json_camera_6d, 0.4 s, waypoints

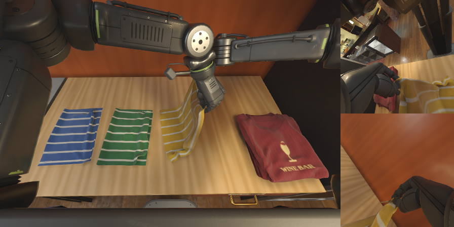R 105 -207 582, 0 26 96, -27 -93 26, 0, tips 11 40 101, 18 46 105, 8 49 106, -10 41 102, -23 43 92. L 105 -21 451, -1 38 93, -65 -70 28, 0, tips 13 -45 100, 18 -48 106, 4 -33 102, -11 -38 102, -23 -39 91. Base. Head 0 54. Camera 1479, 0 -58 -82
{"right": {"position": [0.105, -0.207, 0.582], "rotation": [-0.964, 0.256, -0.072, -0.266, -0.930, 0.255], "gripper": 0.000, "thumb": [0.011, 0.040, 0.101], "index": [0.018, 0.046, 0.105], "middle": [0.008, 0.049, 0.106], "ring": [-0.010, 0.041, 0.102], "little": [-0.023, 0.043, 0.092]}, "left": {"position": [0.105, -0.021, 0.451], "rotation": [-0.759, 0.601, -0.251, -0.651, -0.704, 0.285], "gripper": 0.000, "thumb": [0.013, -0.045, 0.100], "index": [0.018, -0.048, 0.106], "middle": [0.004, -0.033, 0.102], "ring": [-0.011, -0.038, 0.102], "little": [-0.023, -0.039, 0.091]}, "base": [0.000, 0.000, 0.000], "head": [-0.001, 0.950]}

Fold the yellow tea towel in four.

{"right": {"position": [0.150, -0.189, 0.608], "rotation": [-0.971, 0.229, -0.068, -0.239, -0.936, 0.257], "gripper": 0.000, "thumb": [0.019, 0.071, 0.079], "index": [0.016, 0.024, 0.093], "middle": [0.005, 0.034, 0.099], "ring": [-0.010, 0.042, 0.103], "little": [-0.023, 0.043, 0.092]}, "left": {"position": [0.150, -0.002, 0.477], "rotation": [-0.750, 0.607, -0.260, -0.661, -0.691, 0.293], "gripper": 0.000, "thumb": [0.019, -0.072, 0.078], "index": [0.016, -0.022, 0.092], "middle": [0.005, -0.027, 0.098], "ring": [-0.011, -0.038, 0.102], "little": [-0.023, -0.040, 0.091]}, "base": [0.000, 0.000, 0.000], "head": [-0.002, 0.949]}
